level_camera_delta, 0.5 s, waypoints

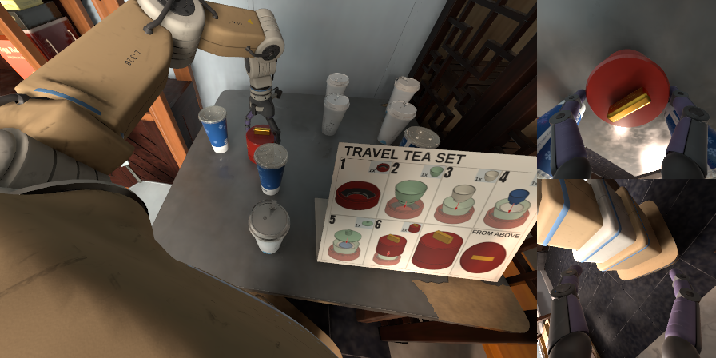R 311 565 -138, -64 75 15, 74 56 37, 126, tips 0 -74 146, 0 74 147. L -23 444 540, 0 100 0, 76 0 -65, 117, tips 0 67 146, 0 -67 147. Base. Camera 1288, 0 78 62, 100 0 0

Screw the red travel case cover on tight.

R500500500500500500500t500500500i500500500 L500496500500488500504t500503500i500498500 B500500500
